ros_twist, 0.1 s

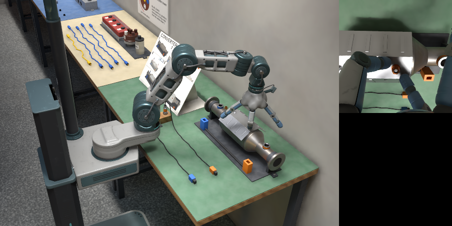R 628 -171 152, 0 0 -100, -64 -77 0, 29, tips 0 -24 157, 118 0 143, 0 24 157, -118 0 143. Base. Camera -210 -1246 1118, 33 75 -57, 92 -40 0

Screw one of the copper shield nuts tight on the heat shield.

twist: {linear: {x: 0.005, y: -0.007, z: -0.005}, angular: {x: 0.00, y: 0.00, z: 0.00}}
gripper: {position: 0.000}
thumb: {thumb_x: 0.000, thumb_y: 0.084, thumb_z: -0.038}
index: {index_x: -0.048, index_y: 0.000, index_z: 0.044}
middle: {middle_x: 0.000, middle_y: -0.126, middle_z: -0.068}
ring: {ring_x: 0.045, ring_y: 0.000, ring_z: 0.032}
cmd_vel: {linear: {x: 0.000, y: 0.000}, angular: {z: 0.00}}
